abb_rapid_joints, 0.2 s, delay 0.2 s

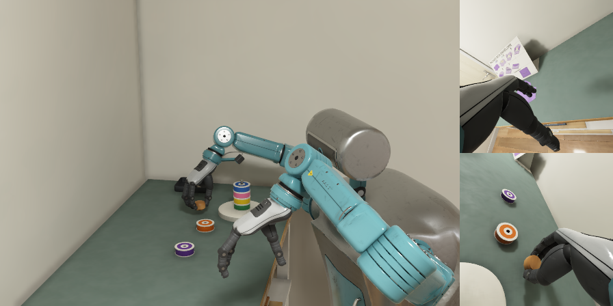R joints 117 113 -81 95 110 -77 -36, 382 -592 44, 0 0 -100, 95 32 0, 28, tips 16 23 124, 21 66 125, 4 65 126. L joints 147 44 -81 124 97 -98 80, 453 150 205, 0 0 -100, -100 0 0, 96, tips 15 12 123, 21 -106 124, 4 -106 125. Torso joints 123. Base. Camera 808 1217 773, -27 -92 -29, -96 28 -1
T_ROB_R: MoveAbsJ [117.2,112.7,-81.5,95.0,109.8,-76.7,-36.4], vmax, fine, tool0;
T_ROB_R: g_MoveTo 27.6;
T_ROB_R: Set_thumb [15.6,23.1,124.5];
T_ROB_R: Set_index [21.0,66.0,125.1];
T_ROB_R: Set_middle [4.4,65.5,125.8];
T_ROB_L: MoveAbsJ [147.2,44.2,-80.6,123.5,97.0,-98.2,79.9], vmax, fine, tool0;
T_ROB_L: g_MoveTo 96.0;
T_ROB_L: Set_thumb [15.2,12.0,123.1];
T_ROB_L: Set_index [21.2,-105.7,124.2];
T_ROB_L: Set_middle [4.1,-106.2,125.3];
Set_torso [123.1];
Set_base [0.0,0.0,0.0];

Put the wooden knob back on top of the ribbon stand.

T_ROB_R: MoveAbsJ [121.2,104.1,-74.5,78.4,119.8,-108.8,-70.1], vmax, fine, tool0;
T_ROB_R: g_MoveTo 12.6;
T_ROB_R: Set_thumb [15.6,37.1,121.5];
T_ROB_R: Set_index [20.6,58.6,123.2];
T_ROB_R: Set_middle [4.3,61.0,124.0];
T_ROB_L: MoveAbsJ [147.4,44.2,-80.5,123.4,97.1,-98.3,79.9], vmax, fine, tool0;
Set_torso [122.3];
Set_base [0.0,0.1,0.0];
